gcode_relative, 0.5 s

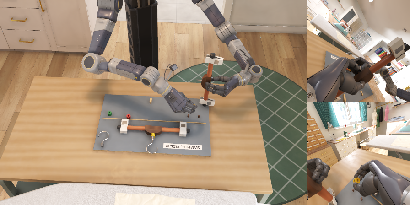R 596 -20 114, 3 72 -69, 100 0 4, 10, tips 15 34 124, 24 59 125, 6 59 125, -10 43 56, -22 42 51. L 539 80 170, -52 -86 0, -86 52 0, 16, tips 16 -31 124, 24 -62 125, 7 -61 125, -10 -43 55, -22 -42 50. Base. Camera 1444 -514 1266, -61 22 -76, 34 94 0

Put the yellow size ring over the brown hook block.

T1 G91 G1 X-53.8 Y-4.0 Z23.9 A24.4 B13.0 C-19.4 S0.0
T2 G91 G1 X0.0 Y0.0 Z0.0 A0.0 B0.0 C0.0 S1.6
